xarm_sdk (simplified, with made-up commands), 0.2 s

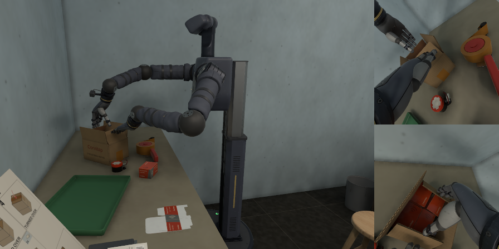R 618 27 986, -16 11 -98, 81 -56 -20, 96, tips 15 -12 123, 21 106 124, 4 102 126, -12 106 121, -28 105 102. L 461 148 925, 10 -14 -98, -57 80 -18, 28, tips 56 -104 74, 27 -144 97, 3 -150 106, -17 -145 97, -40 -124 84. Base. Camera 281 1345 1320, -9 -97 -25, -100 9 1
right.set_servo_cartesian([617.7, 26.9, 986.0, -168.6, 0.1, 55.5])
right.set_gripper_position(850)
right.move_thumb(14.9, -12.2, 122.8)
right.move_index(21.0, 106.1, 124.0)
right.move_middle(4.4, 102.1, 126.2)
right.move_ring(-12.2, 106.4, 121.4)
right.move_little(-28.2, 104.7, 102.0)
left.set_servo_cartesian([460.9, 147.8, 925.0, -169.7, 0.1, -144.8])
left.set_gripper_position(246)
left.move_thumb(55.6, -104.0, 74.3)
left.move_index(26.7, -143.8, 96.9)
left.move_middle(2.6, -149.9, 106.5)
left.move_ring(-17.4, -145.2, 97.0)
left.move_little(-40.0, -124.3, 83.8)
base.move(0.0, 0.0, 0.0)

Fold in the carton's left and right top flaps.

right.set_servo_cartesian([605.6, 27.0, 996.6, -177.4, 0.2, 55.5])
right.move_thumb(14.9, -12.6, 123.4)
right.move_index(21.0, 104.8, 124.5)
right.move_middle(3.8, 105.5, 125.6)
right.move_ring(-12.2, 107.1, 121.7)
right.move_little(-28.1, 104.9, 102.1)
left.set_servo_cartesian([441.3, 172.5, 931.1, -169.7, 0.1, -146.4])
left.set_gripper_position(248)
left.move_thumb(55.3, -104.1, 74.5)
left.move_middle(4.1, -153.4, 101.9)
left.move_ring(-17.4, -145.1, 97.2)
left.move_little(-40.0, -123.9, 84.4)
